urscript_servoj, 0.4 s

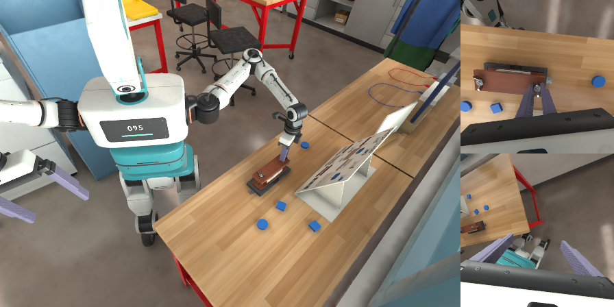R joints 141 38 -112 88 -40 94 -143, 420 -154 394, -3 26 -97, 19 -95 -26, 128. L joints 77 142 -91 120 95 -77 -154, 87 579 97, 0 0 -100, -75 66 0, 17. Torso joints 385. Base. Camera 777 199 948, -65 12 -75, 14 99 4
servoj([2.4575, 0.6687, -1.9546, 1.5321, -0.7024, 1.6344, -2.5008]) # right
rq_move(0) # right
servoj([1.3360, 2.4766, -1.5886, 2.0926, 1.6499, -1.3366, -2.6896]) # left
rq_move(222) # left
set_torso([0.385])
set_base([0.000, 0.000, 0.0000])

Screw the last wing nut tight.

servoj([2.4571, 0.6678, -1.9545, 1.5313, -0.7022, 1.6348, -2.5007]) # right
servoj([1.3371, 2.4765, -1.5922, 2.0926, 1.6480, -1.3337, -2.9128]) # left
rq_move(156) # left
set_base([0.000, 0.000, 0.0002])
